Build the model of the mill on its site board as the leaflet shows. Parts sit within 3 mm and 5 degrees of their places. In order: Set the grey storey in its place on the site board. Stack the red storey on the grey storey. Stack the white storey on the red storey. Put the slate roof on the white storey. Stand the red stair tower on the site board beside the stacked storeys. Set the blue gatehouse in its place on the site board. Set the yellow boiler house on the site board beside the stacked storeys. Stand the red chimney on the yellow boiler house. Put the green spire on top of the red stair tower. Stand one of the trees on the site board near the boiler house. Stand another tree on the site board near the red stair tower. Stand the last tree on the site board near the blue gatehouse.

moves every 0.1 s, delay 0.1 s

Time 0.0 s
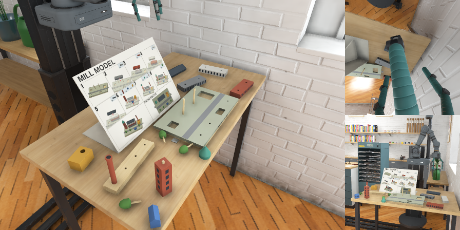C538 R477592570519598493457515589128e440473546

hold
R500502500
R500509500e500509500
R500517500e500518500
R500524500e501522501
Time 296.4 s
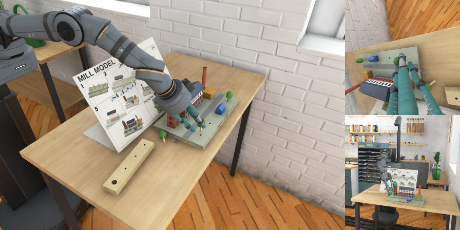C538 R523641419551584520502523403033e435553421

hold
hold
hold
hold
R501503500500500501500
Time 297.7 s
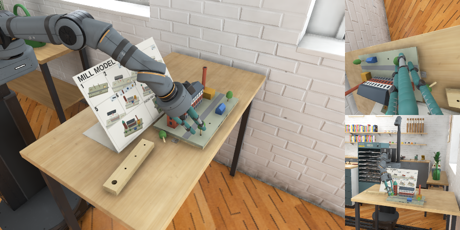C538 R524643419550584520502522403033e436555421

R500502500
R501504500
R501504500
R500503500
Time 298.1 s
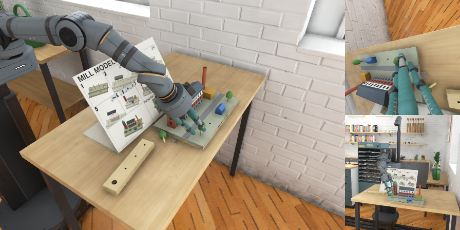C538 R524644419550584520502522403033e436557421

hold
hold
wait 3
R500503500
R500505500
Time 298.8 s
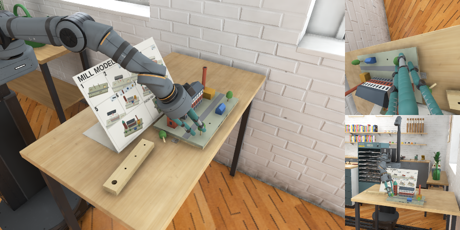C538 R524644419550584520502522403033e436557421

R500506500
R500504499
hold
hold
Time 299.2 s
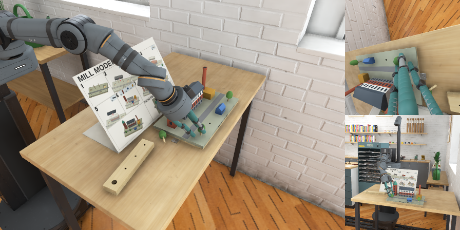C538 R524646419550584520502522403033e436558420

R500501500
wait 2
R500500500500500500513
R500498500
hold
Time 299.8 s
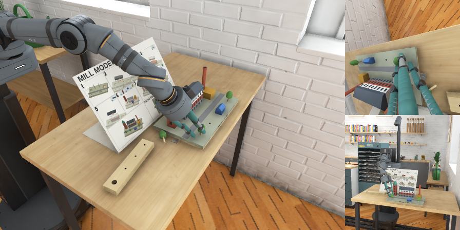C538 R524646419550584520502523403037e436558420

hold
hold
hold
hold
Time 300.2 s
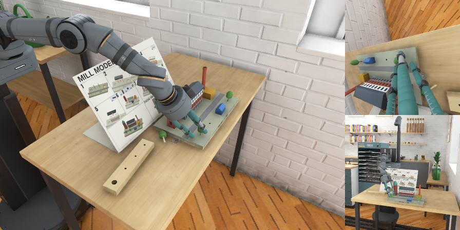C538 R524646419550584520502522403046e436558420

hold
R494489497
R489477494
R487464489502501502500
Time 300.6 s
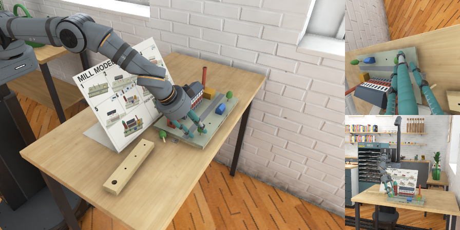C538 R522643418550584520502522403046e435551420

R487458486503501504516
R485460482506502508500
R480469485509503511500
R466489493508503512500
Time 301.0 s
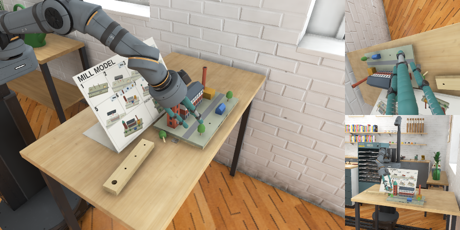C538 R516626412545586524497529404056e431542413

R455507504506503512500
R452519513505503510500e490481506
R456524517503502508500
R463528518502501506500
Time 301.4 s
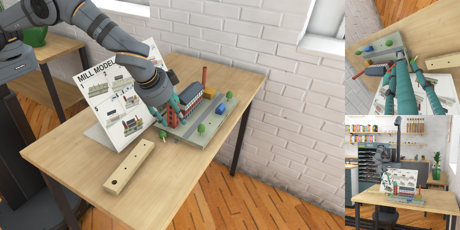C538 R498629414533589530487536408062e427533415

R471528516501501505500
R482523512
R493517509500500502500
R498510506
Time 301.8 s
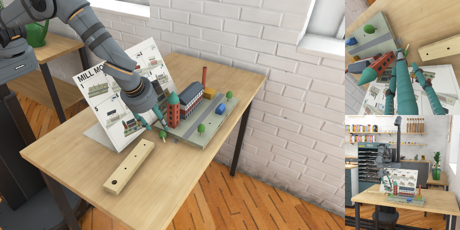C538 R487640421529591531484536408062e427534417

R500503502
hold
hold
hold
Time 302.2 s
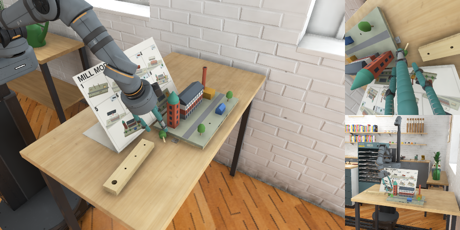C538 R487641422528591531484536408062e427534417

hold
R504508502500500500496
R507516505501500500489
R508519507
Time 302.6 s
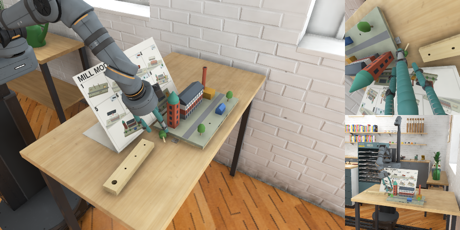C538 R489645423527591532484537408057e429538417

R508518507500500500491
R506514507
R504510505500500499488
R502505501
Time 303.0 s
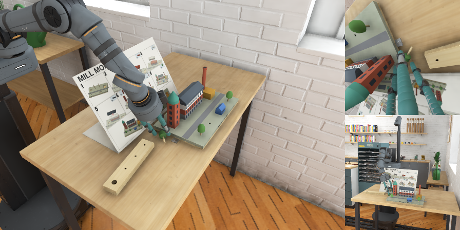C538 R491651425527591532484537408045e432543418

R500503498
R500501497
hold
hold
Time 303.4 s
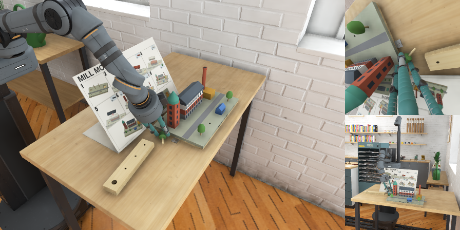C538 R491652425528591532484537408036e432544418

R500500500500500500488
hold
hold
hold
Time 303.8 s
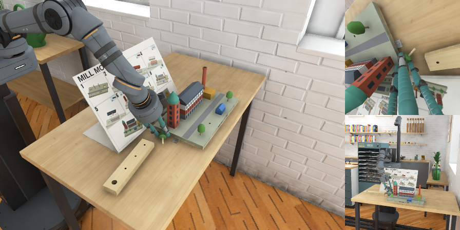C538 R491652425528591532484537408034e432544418

hold
hold
hold
hold
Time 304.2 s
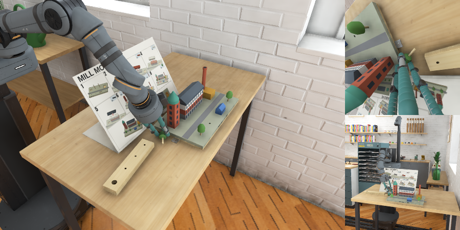C538 R491652425528591532484537408033e432544418

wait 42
R500498500
R500492500
R500485500
R499484500
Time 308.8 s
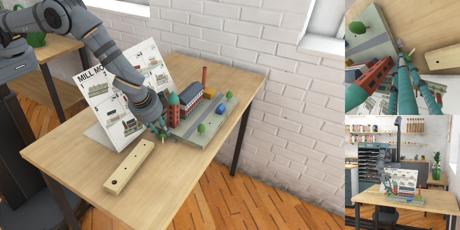C538 R491649425528591532484537408033e431541418

R499487500
R500493501
hold
hold
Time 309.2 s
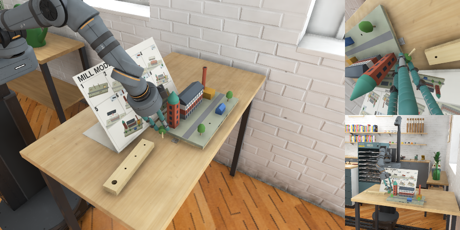C538 R491645425528591532484537408033e430539418

hold
hold
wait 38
R500486500
R500472499
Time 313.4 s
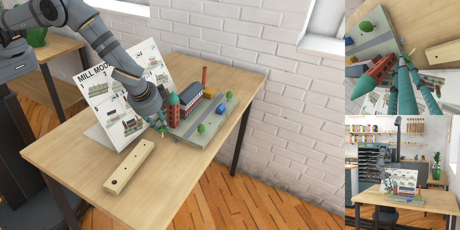C538 R491643425528590532484537408033e430537419

R499460499
R499454498e487475506
R497455490500499501500
R494462480
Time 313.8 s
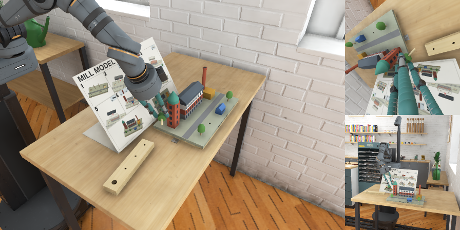C538 R491624423528591531485536408033e424526420

R488481466500498500500
R482500455501497500500
R476510452
R472513455501497500500
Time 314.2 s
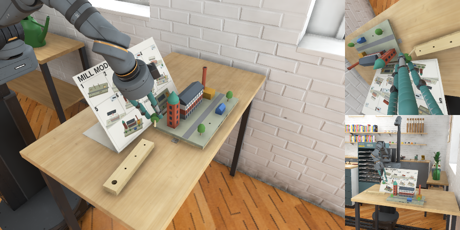C538 R483621406527591533487537408033e420525408

R466513461500497500500
R462513464500497500500
R459513469500496501500
R456513473500496501500e482500481
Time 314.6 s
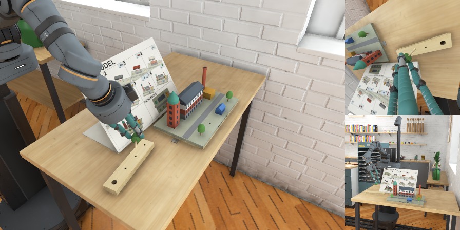C538 R467627390525590535492538408033e413525396

R453513479500496501500
R450513486500496501500
R449513492499496501500
R448513497500496501500
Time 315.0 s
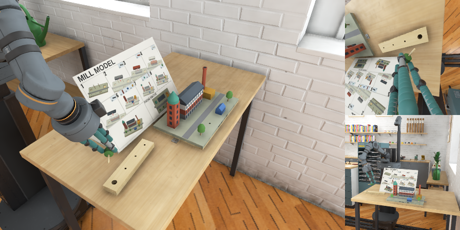C538 R446632383524590536497538407033e404524389

R448513505500496501500
R449513510500496501500
R451513517500496501500e480497501
R453512521500496501500e480498504
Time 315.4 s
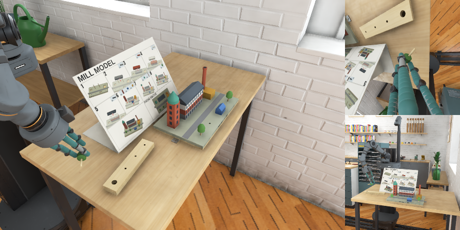C538 R424638387522590537502538407033e394521387

R455512527500497502500
R459513530500497502500
R466515529
R473517526501498501500
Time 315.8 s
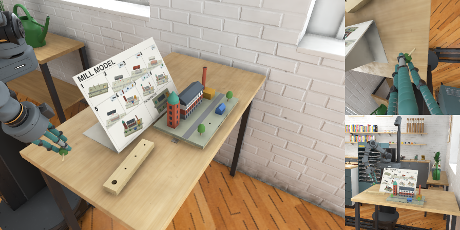C538 R406644399520590538505538407033e386521388

R483518519
R491517511500499501500
R496510505
hold
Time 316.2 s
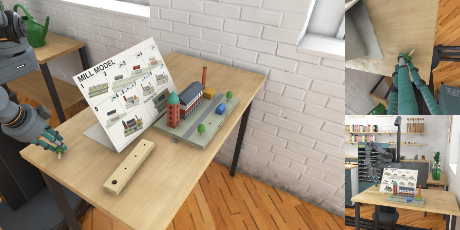C538 R401650405519590539507538408033e384526387

R500500500
hold
hold
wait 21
R500503500
